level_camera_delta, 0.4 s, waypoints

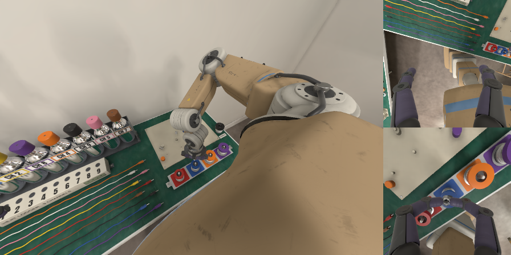R 18 579 279, 2 99 13, 99 0 -15, 10, tips 0 -15 129, 0 11 131. L -330 217 -35, 0 100 0, 65 0 76, 126, tips 0 75 146, 0 -74 147. Base. Head -49 51. Camera 665, 0 77 63, 100 0 0

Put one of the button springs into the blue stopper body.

R503507484499501500490t500504498i500492496 L500500500500500500500 B500500500
